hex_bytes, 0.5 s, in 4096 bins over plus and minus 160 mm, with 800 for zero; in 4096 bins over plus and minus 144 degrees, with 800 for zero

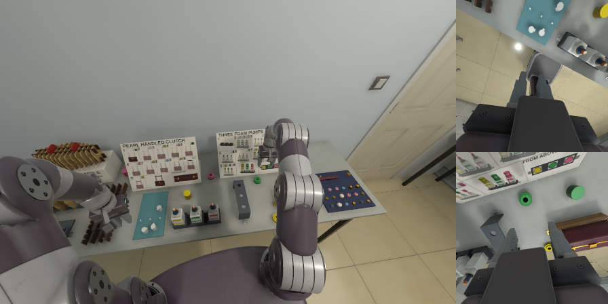R 207 712 585, 0 100 -1, 100 0 5, 60. L -380 614 237, 1 100 0, 91 -1 41, 22. Base. Camera 914, 0 73 69, 100 0 0

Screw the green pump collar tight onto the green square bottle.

91B765C8C7FF7FB7EA5D37FA7FE7FC800800800C40800800800
